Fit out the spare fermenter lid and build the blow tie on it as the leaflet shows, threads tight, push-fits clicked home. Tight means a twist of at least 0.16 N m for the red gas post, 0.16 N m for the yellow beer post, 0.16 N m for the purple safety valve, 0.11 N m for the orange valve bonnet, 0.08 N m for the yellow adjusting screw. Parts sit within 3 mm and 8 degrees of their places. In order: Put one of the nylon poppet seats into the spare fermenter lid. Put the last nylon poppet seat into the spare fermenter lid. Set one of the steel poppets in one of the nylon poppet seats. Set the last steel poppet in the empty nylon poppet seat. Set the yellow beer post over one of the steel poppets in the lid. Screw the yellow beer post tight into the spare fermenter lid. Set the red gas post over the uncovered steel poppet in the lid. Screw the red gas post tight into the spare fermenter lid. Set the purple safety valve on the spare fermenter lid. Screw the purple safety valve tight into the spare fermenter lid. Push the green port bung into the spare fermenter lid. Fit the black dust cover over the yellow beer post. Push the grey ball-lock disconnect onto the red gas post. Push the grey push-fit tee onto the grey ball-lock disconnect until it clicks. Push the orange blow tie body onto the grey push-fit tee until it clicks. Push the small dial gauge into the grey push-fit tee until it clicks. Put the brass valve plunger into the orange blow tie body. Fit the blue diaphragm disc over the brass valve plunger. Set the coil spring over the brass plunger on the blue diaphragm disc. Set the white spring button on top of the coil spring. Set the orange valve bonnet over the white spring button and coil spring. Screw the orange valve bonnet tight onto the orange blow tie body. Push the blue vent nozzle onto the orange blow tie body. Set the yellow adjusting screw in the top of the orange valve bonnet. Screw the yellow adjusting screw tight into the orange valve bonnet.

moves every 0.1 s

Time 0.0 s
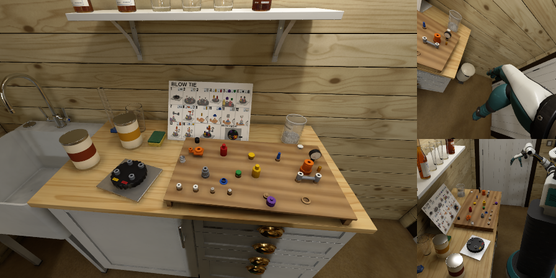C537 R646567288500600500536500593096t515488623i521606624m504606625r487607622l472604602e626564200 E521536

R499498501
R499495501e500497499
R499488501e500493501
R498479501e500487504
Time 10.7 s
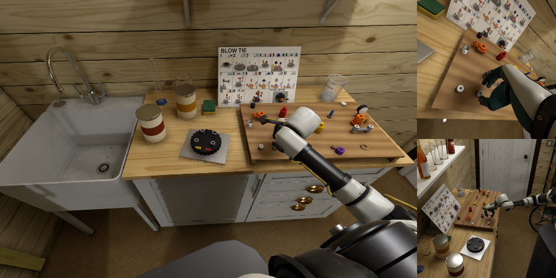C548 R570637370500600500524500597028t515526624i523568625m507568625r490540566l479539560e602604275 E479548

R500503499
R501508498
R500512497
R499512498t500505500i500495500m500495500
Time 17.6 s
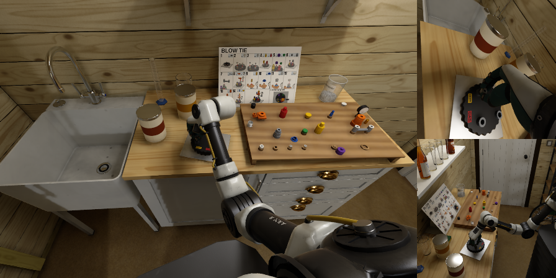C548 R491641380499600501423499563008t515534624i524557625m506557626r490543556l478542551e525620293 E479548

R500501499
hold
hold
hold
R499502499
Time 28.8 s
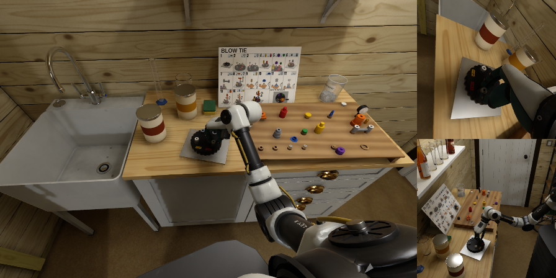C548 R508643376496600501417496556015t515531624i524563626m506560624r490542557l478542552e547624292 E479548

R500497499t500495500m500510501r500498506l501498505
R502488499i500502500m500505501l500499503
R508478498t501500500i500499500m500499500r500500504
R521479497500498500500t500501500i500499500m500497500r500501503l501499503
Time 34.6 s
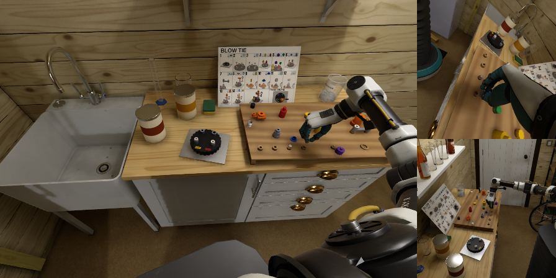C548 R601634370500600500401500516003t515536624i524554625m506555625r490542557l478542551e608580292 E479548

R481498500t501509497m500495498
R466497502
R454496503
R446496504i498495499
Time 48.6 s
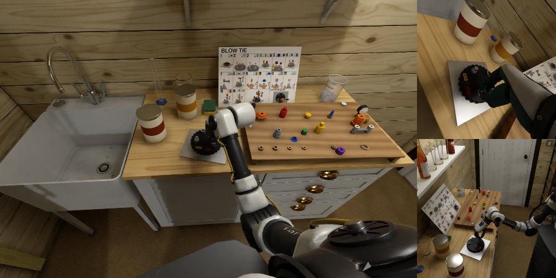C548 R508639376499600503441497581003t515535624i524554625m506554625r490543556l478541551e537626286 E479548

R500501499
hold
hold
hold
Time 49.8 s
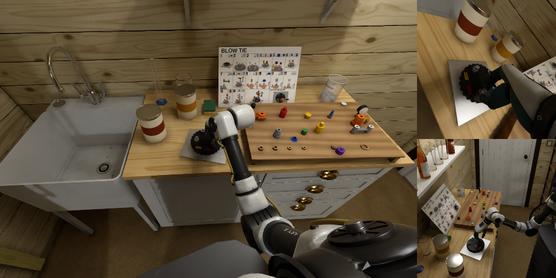C548 R508641376499600503441497581019t515529624i524562625m506563626r490542557l478541553e538627286 E479548

R506491500t500488500i500515500m500517499r500498506l501497504
R515485502500501499500t500491500m500511500r500499504l501499504
R530485504m500506500
R543490506500502500500r500500502l501500504
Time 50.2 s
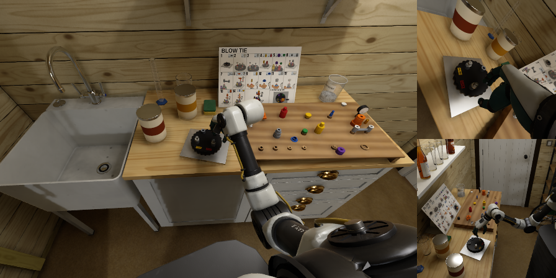C548 R517637377500600503442497581040t514520624i524575625m506575625r490540562l478540557e545626288 E479548

R552493507r500500502
R555493507500503500500r500500502
R554493507499503500500r500500502
R553492507
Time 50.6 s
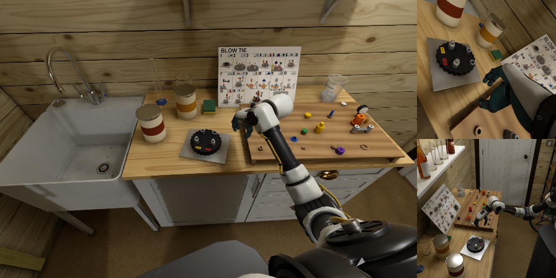C548 R539635381500600502445498583041t514519624i524575625m506575625r490540565l479539560e571619290 E479548

R553492507500502500500
R553493507500503500500
R553493507500503500500
R553493508499502500500
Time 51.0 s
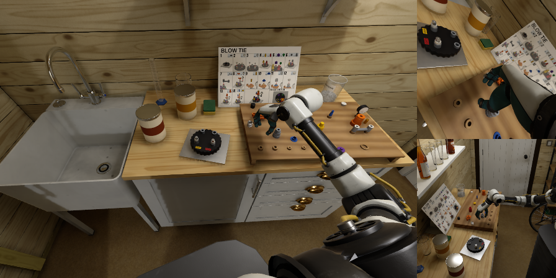C548 R561632384500600502448498585041t514519624i524575625m506575625r490540566l479539560e595603288 E479548

R554492508500502500500
R554492508500503500500
R554493507
R553493507499502499500
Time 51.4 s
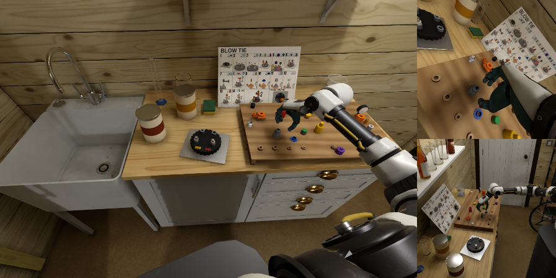C548 R584630388500600501450499587041t514519624i524575625m506575625r490540566l479539560e608586287 E479548

R554493508499502499500
R553492508500503500500
R554493508500503500500
R553493507500502499500
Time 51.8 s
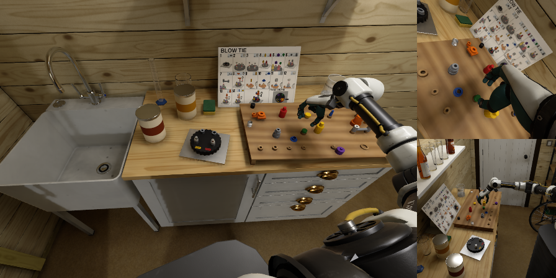C548 R607627391500600501454499589041t514519624i524575625m506575625r490540566l479539560e609579290 E479548

R549493506500502499500
R544494505499503499500
R532501504
R519509502
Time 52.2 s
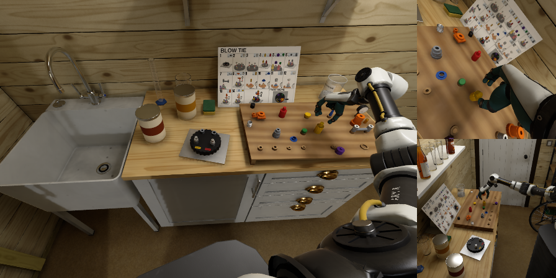C548 R623627394500600500456500590041t514519624i524575625m506575625r490540566l479539560e602580300 E479548

R507509499
hold
hold
hold
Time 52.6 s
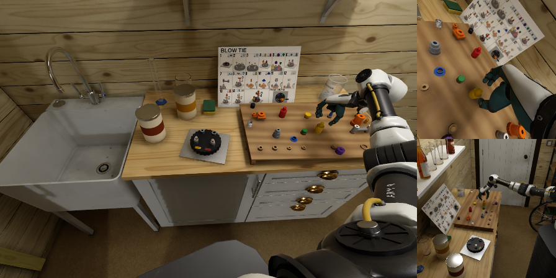C548 R625629394500600500456500590041t514519624i524575625m506575625r490540566l479539560e600580302 E479548

hold
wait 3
R497497497
hold
hold
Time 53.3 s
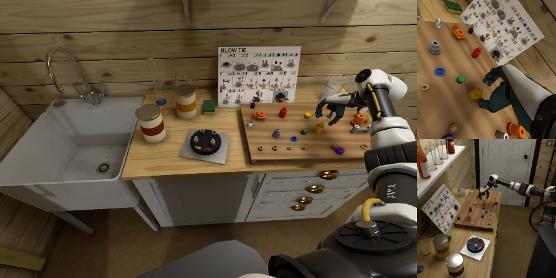C548 R624629394501600500456501590041t514519624i524575625m506575625r490540566l479539560e600580302 E479548

hold
R498508497
R498518497
R497524497
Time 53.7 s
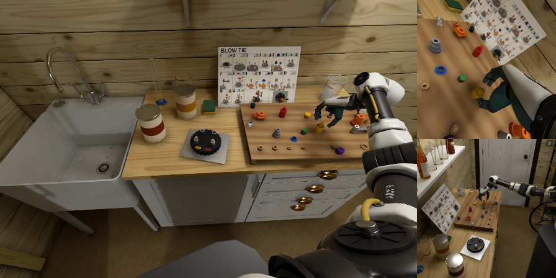C548 R625633394500600500456501590041t514519624i524575625m506575625r490540566l479539560e599582302 E479548

R497521498t501505500i500495500m500496500
R498514498
R498506498i500495500m500496500
R498500497t500503500i500495500m500496500
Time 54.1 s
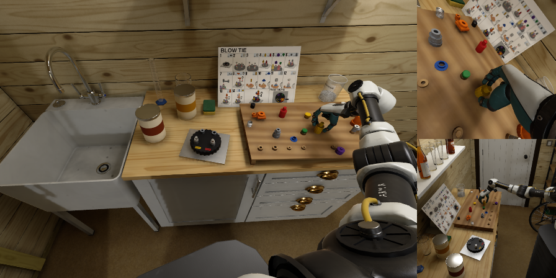C548 R624640394500600500456500590032t515523624i524570625m506571625r490540566l479539560e596583304 E479548

Rt500503500i500495500m501496500
Rt500503500i500495500m501496500
Rt500503500i500495500m500496500
Rt500499500i499500500m500496500
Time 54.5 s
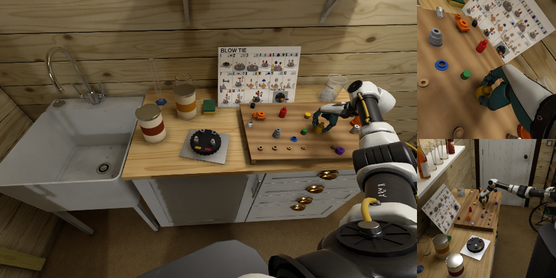C548 R624640394500600500456500590026t515525624i524565626m507566625r490540566l479539560e596583304 E479548

Rt500501500i500499500m500501500
Rt500508499i499496499m500499500l500500499
R498496497t501514497i499493498m500496498r500500497l500500497
R498488497t501511497l501500497
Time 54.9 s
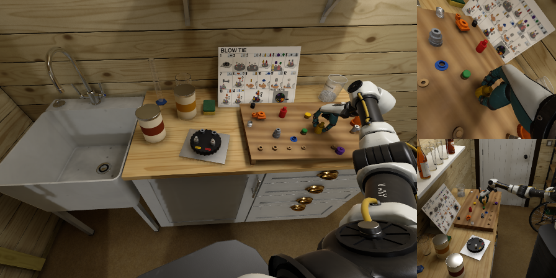C548 R624640394500600500456501590024t515527624i524565626m507566625r490540565l479539559e596583304 E479548

R498477497t501511497i499493498m499494498r500500497
R498466497r500500497l501501497
R498460497
R499463498t501512497r500500497l500500498
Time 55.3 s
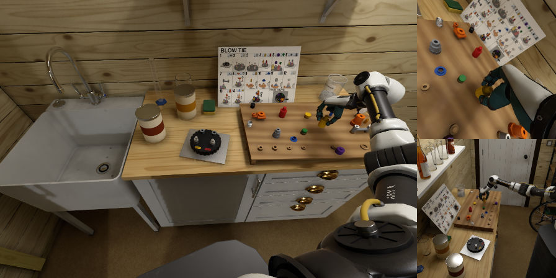C548 R624629394501600500456501590023t515527624i524564625m506566625r490540561l479540555e601580301 E479548

R499472498i499493498r500501497l500500498
R498485498500500501500l500500498
R498493498t501513497r500501498l500501498
Rm500494498r500501498
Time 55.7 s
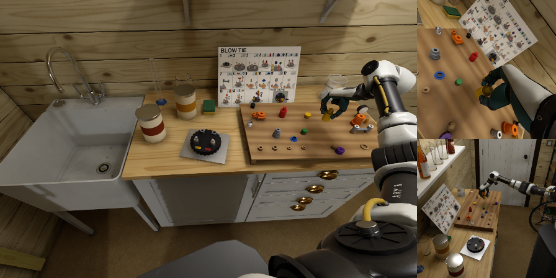C548 R624622394500600500456500590023t515527624i524564625m506566625r490541558l479540552e602578301 E479548

R498498497t502514497i499492498m500493498l500501499
Rr499501499l500501499
Rt502515496i499491498r499501499
Rm500493497r500502499 B500500504
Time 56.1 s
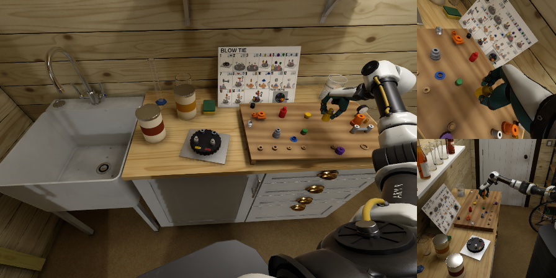C548 R624622394500600500456500590022t515527624i524563626m506565625r490542556l478541551e602578301 E479548

Rt501516495 B500500517
Rm500492497 B500500535
Rt501517495i498491497 B500500551
B500500561
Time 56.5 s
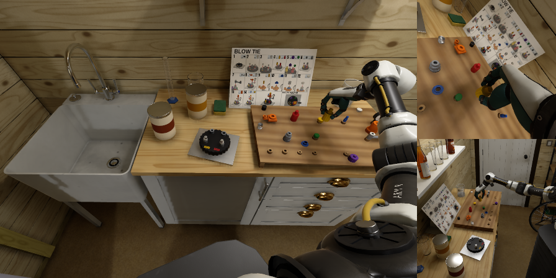C548 R624622394500600500456500590022t515527624i524563626m506565625r490543556l478542551e602578301 E479548

B500500565
B500500563
B500501556
B500501542
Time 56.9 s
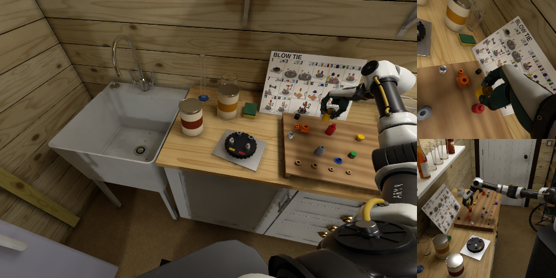C548 R624622393500600500456500590022t515527624i524563626m506565625r490543556l478542551e602578300 E479548

B500500525
hold
hold
hold
